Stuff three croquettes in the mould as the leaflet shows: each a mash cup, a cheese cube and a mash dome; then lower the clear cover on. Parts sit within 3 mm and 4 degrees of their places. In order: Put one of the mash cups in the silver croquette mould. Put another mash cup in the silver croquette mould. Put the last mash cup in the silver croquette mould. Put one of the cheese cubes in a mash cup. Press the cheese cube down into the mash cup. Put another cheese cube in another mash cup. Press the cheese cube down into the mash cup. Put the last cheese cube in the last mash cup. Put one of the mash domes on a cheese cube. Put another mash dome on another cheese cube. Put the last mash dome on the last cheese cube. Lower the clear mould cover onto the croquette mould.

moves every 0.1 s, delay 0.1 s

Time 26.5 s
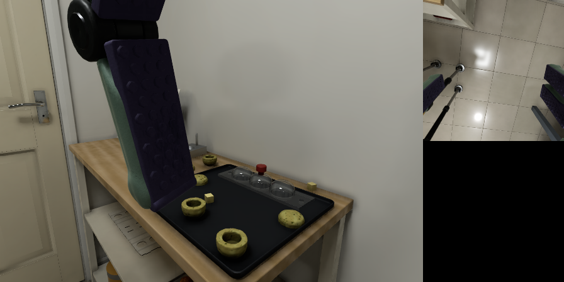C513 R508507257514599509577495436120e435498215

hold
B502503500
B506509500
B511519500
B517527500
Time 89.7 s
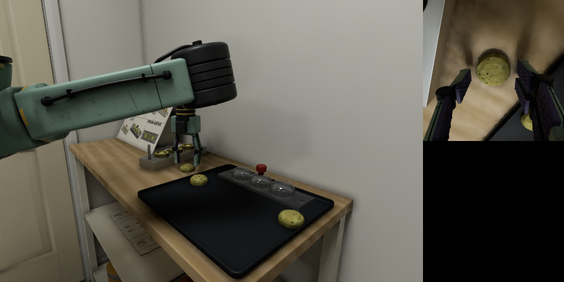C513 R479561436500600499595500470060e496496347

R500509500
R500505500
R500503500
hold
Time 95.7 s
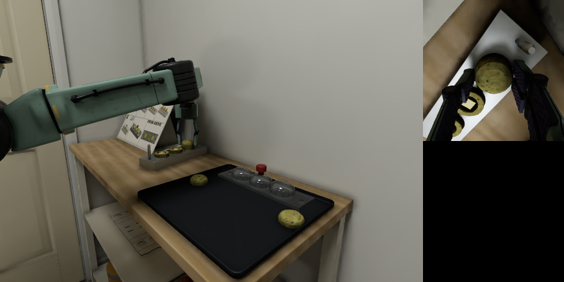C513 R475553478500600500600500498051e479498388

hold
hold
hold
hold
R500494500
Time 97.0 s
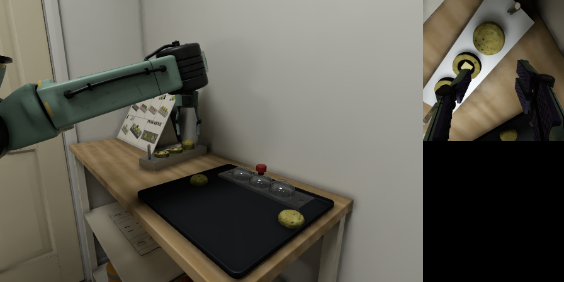C513 R478541465501600501600499503061e484491378

R515505445499492501500
R514507444499492501500
R514508445499492501500
R514510445499492501500
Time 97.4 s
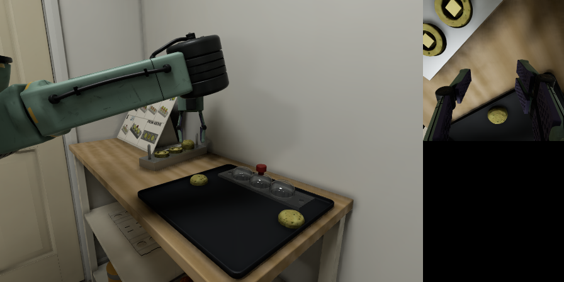C513 R482543443501600501599499514061e494491356

R514510445499492501500
R513512447499492501500
R513513449499493500500
R511514457499495500500
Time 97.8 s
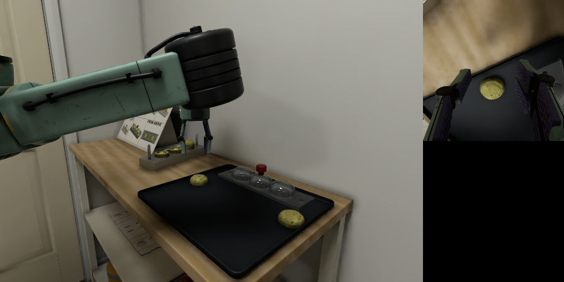C513 R487547420501600501597499525061e497494333

R509514465499497501500
R506513478
R503511489
R501507496
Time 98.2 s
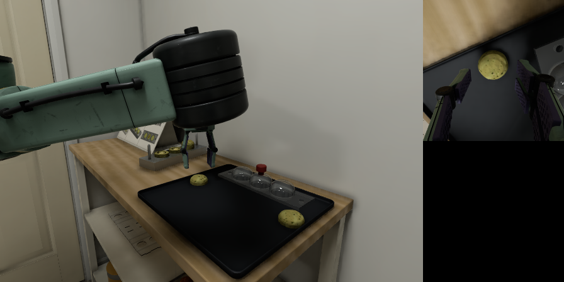C513 R490553408500600501596500529061e497498318

hold
hold
hold
R500503500
R500508501
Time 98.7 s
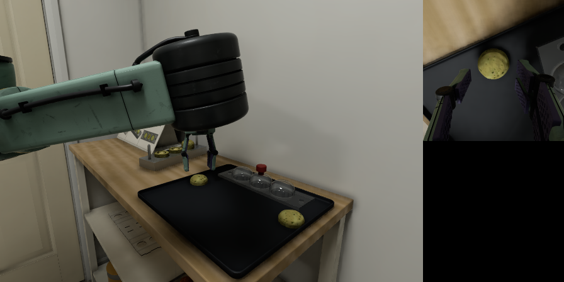C513 R490554407500600500596500529061e497498317

R499514501
R499518501
R500517500
R500514500
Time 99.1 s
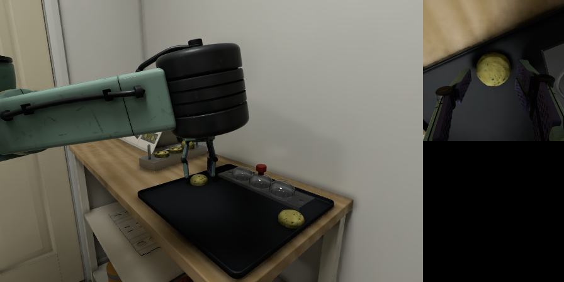C513 R490560407500600500596500529061e497501317

R500510500
R500506500
R500503500
R500501500
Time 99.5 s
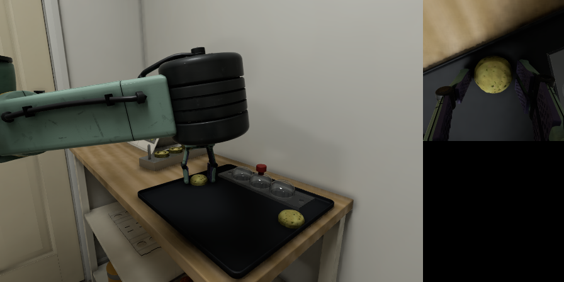C513 R490563407500600500596500529061e497503317

hold
R500500500500500499489
hold
hold
hold
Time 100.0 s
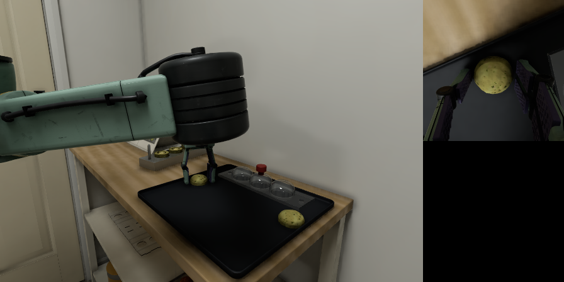C513 R490564407501600500596499529057e497503317

hold
hold
R500493500
R500485501
R499476502500502500500
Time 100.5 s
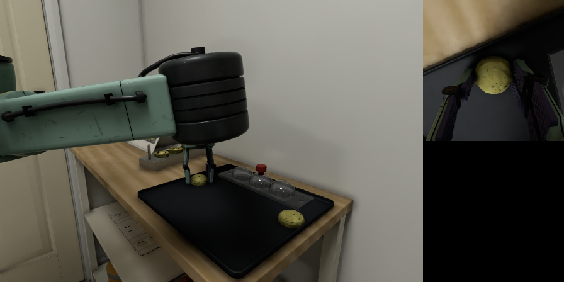C513 R490563407501600500596499529050e497502317

R497471505500504501500
R495470511500510500500
R492475517500515500500
R489480522500518500500
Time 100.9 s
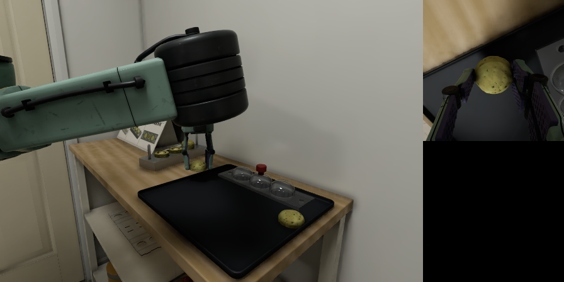C513 R489553409500600500597500525050e497496320

R488485524500519500500
R488489524500520500500
R487491525500520500500e497491528
R487493526500520500500e497493528
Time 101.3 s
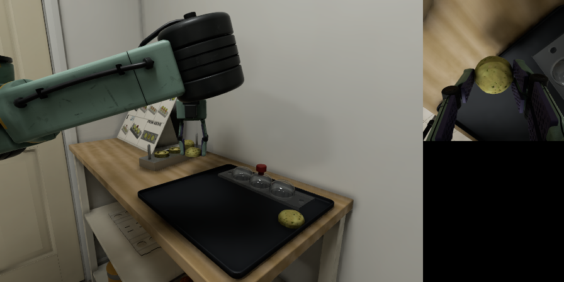C513 R485545419500600500600500495050e496490330

R487494527500520500500
R487495527501520500500
R486496527501520500500
R487497527500520500500
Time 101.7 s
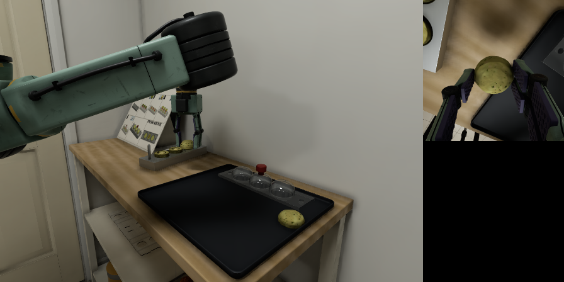C513 R480542430500600500594500467050e495487342

R487497527500519500500
R487497526500519500500
R486497526501520500500
R486498527501520499500
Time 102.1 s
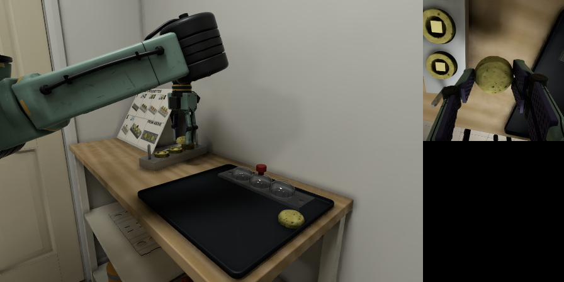C513 R475542440500600499584500445050e492484353

R487499527501520499500
R487499527500519500500
R487499528500518500500
R486501528501515500500
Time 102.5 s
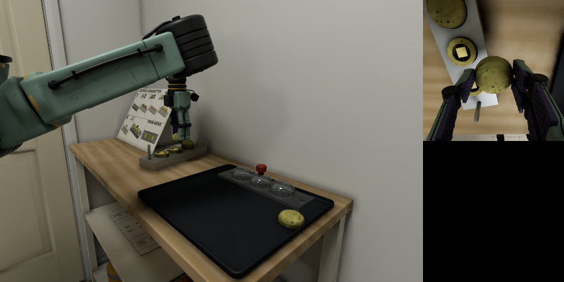C513 R470541453500600499562499421050e488483365

R487503526501510500500
R490505519501505500500
R494506512
R497504506
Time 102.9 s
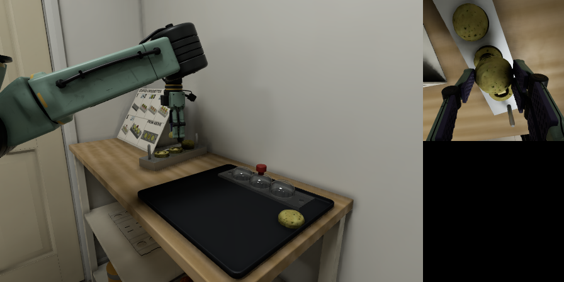C513 R465542463500600499549500413050e483483375

hold
hold
hold
hold
R500503500
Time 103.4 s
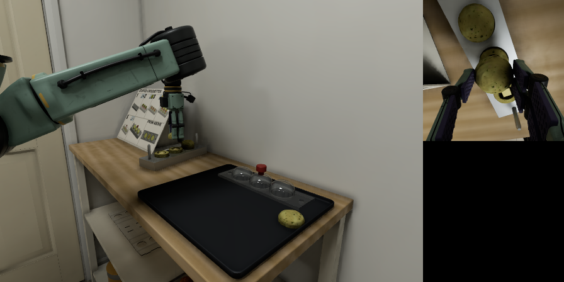C513 R464543465500600500549500413050e482484376

R500508500
R501515500
R501519500
R500519500
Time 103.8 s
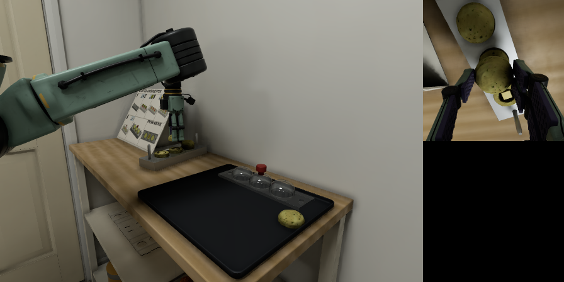C513 R464546465500600500549500413050e483485376

R500516500
R500510500
R500507500
hold
